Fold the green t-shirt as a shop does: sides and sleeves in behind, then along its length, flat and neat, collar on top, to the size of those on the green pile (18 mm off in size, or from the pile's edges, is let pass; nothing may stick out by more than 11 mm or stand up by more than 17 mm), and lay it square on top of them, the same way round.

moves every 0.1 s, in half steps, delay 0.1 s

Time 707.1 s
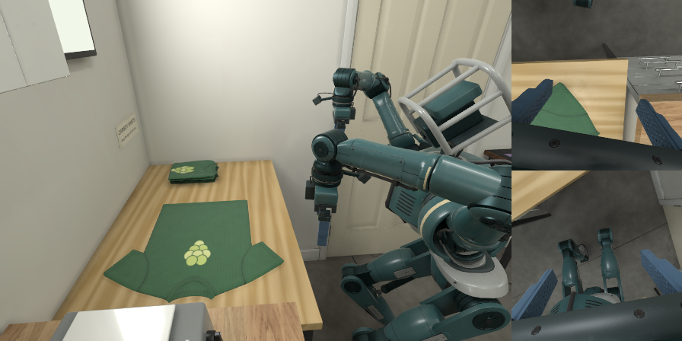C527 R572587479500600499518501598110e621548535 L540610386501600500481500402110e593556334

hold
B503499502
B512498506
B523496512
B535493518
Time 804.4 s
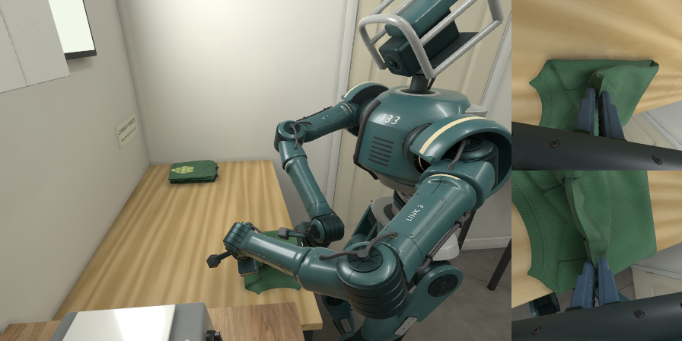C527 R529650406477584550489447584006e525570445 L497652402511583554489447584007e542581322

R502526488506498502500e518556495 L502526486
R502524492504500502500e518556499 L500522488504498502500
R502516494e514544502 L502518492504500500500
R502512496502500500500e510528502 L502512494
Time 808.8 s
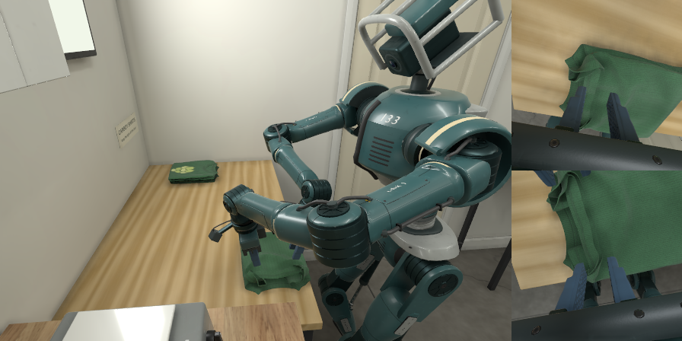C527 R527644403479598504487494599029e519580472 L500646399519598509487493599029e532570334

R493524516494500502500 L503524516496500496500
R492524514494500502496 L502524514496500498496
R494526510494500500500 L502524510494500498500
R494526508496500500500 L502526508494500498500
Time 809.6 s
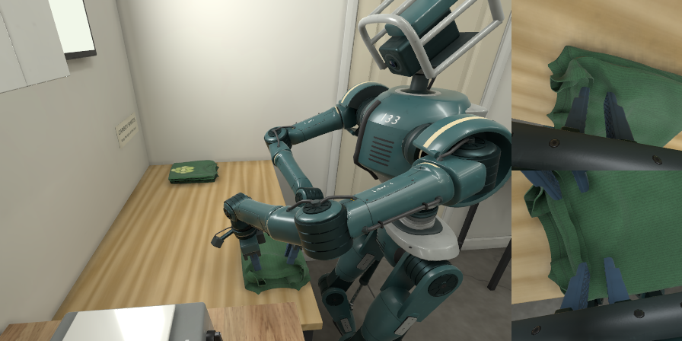C527 R524655407478597497487500599021e520586481 L501657404523597503487500599021e529575344

R498520502 L498520502500500500497
R500514500500500500497 L500512500
R500506500 L500506500500500500490
hold
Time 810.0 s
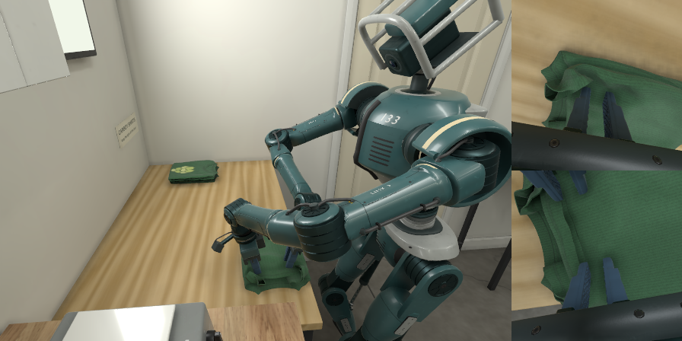C527 R524659408478597497487500599018e521588481 L501661404523597503487500599013e529578345

L500500500500500500510
R500500500
L500500500
R500500500500500500503
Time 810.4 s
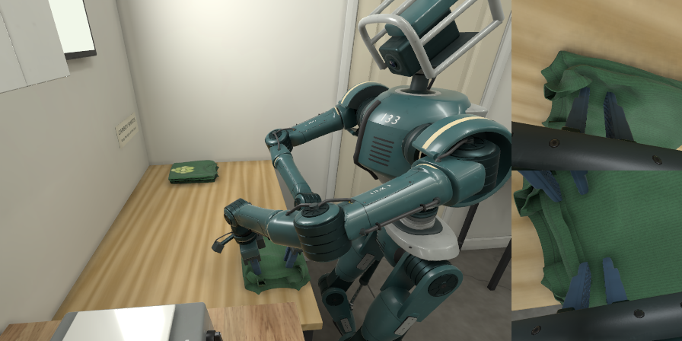C527 R524659408478597497487500599018e521588481 L501661404523597503487500599020e529578345

hold
hold
R500500500500500500497
hold
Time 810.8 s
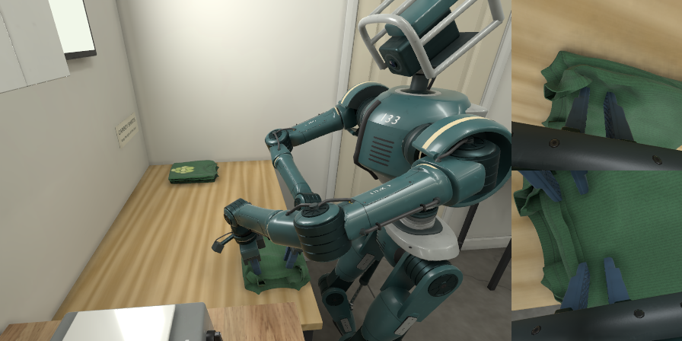C527 R524659408478597497487500599019e521588481 L501661404523597503487500599020e529578345

hold
hold
R500502500
L500502500
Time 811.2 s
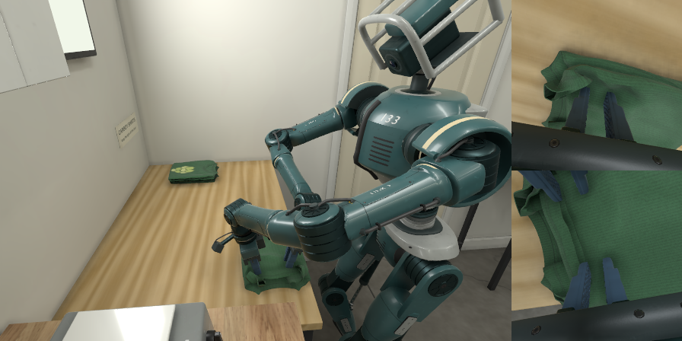C527 R524659408478597497487500599018e521588481 L501661404523597503487500599020e529578345

R500504500500500500503 L502504500
L502504500
R498504500 L500504500
L500504500
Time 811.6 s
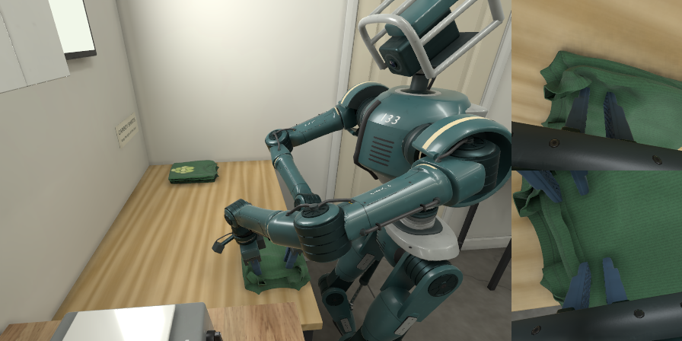C527 R524660408478597497487500599018e521588481 L501661404523597503487500599020e529578345

R500502500
R500502500500500500497
L500502500
L500504500
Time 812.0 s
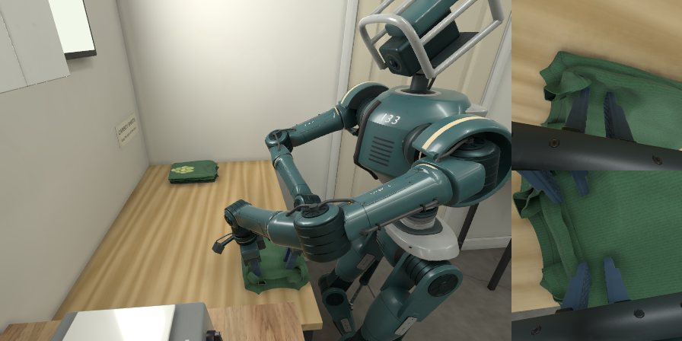C527 R523660408478597497487500599018e521588481 L501662404523597503487500599020e529579346

R500502500
hold
L502502500
R498502500
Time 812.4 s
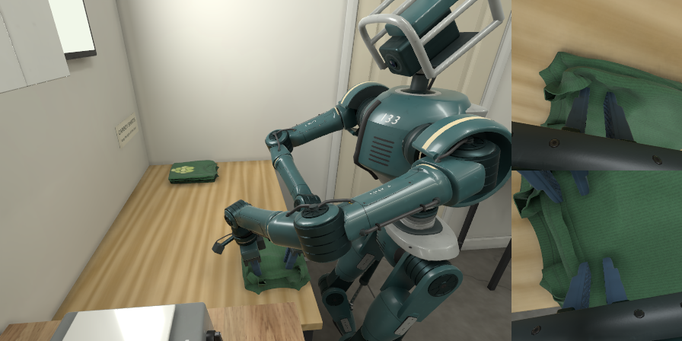C527 R523661408478597497487500599018e521588481 L501662404523597503487500599020e529579346

R498502500500500500503
hold
hold
R500502500500500500497
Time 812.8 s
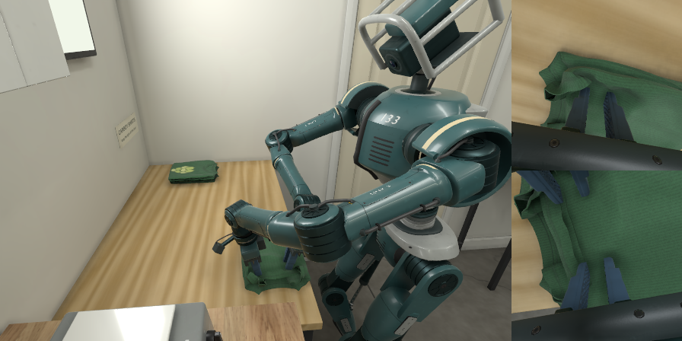C527 R523661408478597497487500599021e521588481 L501662404523597502487500599020e529579346

hold
hold
hold
hold
